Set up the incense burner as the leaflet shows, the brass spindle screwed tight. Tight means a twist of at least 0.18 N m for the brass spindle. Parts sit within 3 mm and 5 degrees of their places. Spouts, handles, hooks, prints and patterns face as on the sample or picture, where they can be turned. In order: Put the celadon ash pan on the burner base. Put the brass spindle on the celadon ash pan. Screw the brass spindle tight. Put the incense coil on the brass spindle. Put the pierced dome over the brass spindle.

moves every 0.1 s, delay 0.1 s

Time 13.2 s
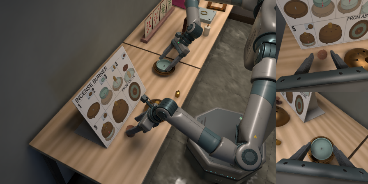C548 R544754539442579481469500595109e594684634 L499749423450583526546500589075e606714367

hold
hold
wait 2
R502497501
R502495501
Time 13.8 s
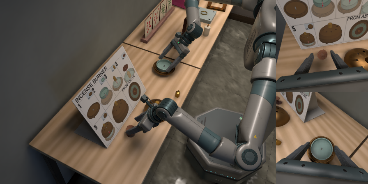C548 R544754539442579481469500595109e594683634 L499749423450583526546500589075e606714367

R501491501e499492501
R501488500501499500500e497488499
R502487496505492500500e493478495
R505488490511483499500e488469489
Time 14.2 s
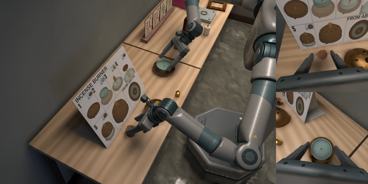C548 R544751539443580481467498594109e593680634 L499749423450583526546500589075e606714367

R507490483517474499500e482459480
R509492477521467499500e478455472
R511494472523462498500e477451464
R512496468523460498500e477452457
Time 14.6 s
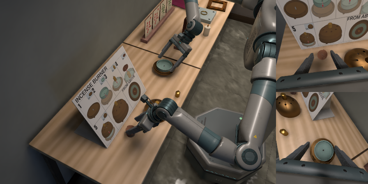C548 R546748532450584481438481576109e587666626 L499749423450583526546500589075e606713367

R513498466522459498500e479456454
R514499464521458498500e481458451
R514499464521457498500e483461447
R514500463520457498460e485463445
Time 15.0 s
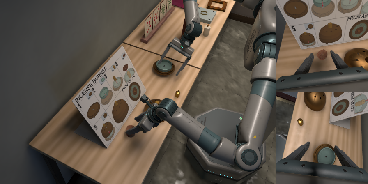C548 R550748519462591482409468527109e580652610 L499749423450583526546500589075e606714367

R514501463519456498460e488467444
R514501463518456498460
R514501463517455498481
R515500463516455497500
